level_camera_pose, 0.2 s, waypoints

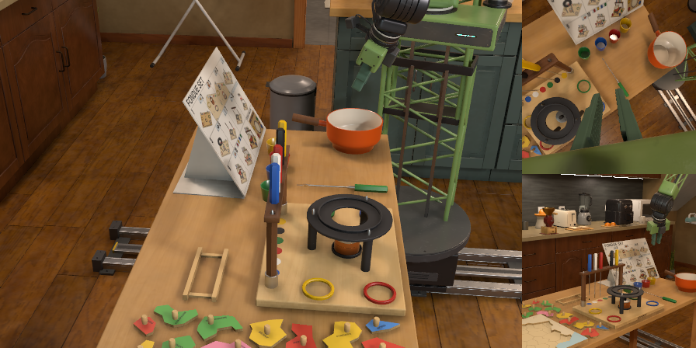R 225 557 1420, -27 91 32, 44 -18 88, 22. Base. Camera 885, 0 49 87, 100 0 0
R556639605473591532544482588022 B500500500

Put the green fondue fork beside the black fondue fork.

R556642605
